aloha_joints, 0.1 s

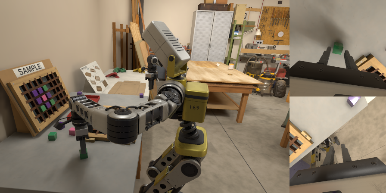R joints 93 94 -69 138 109 -106 60, 249 -331 131, -1 0 -100, -22 -97 0, 23. L joints 119 76 -121 113 -85 85 73, 380 359 49, 0 0 -100, 62 -78 0, 43. Torso joints 354. Base. Camera -40 919 536, 24 -91 -35, -96 -27 3
[2.079, 1.326, -2.113, 1.972, -1.480, 1.478, 1.282, 0.39, 1.618, 1.633, -1.198, 2.412, 1.900, -1.852, 1.050, 0.21, 0.354, 0.000, 0.000, 0.000]

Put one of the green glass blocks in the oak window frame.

[2.048, 1.325, -2.124, 1.972, -1.502, 1.444, 1.284, 0.39, 1.618, 1.633, -1.198, 2.412, 1.899, -1.852, 1.050, 0.21, 0.354, 0.000, 0.000, 0.000]
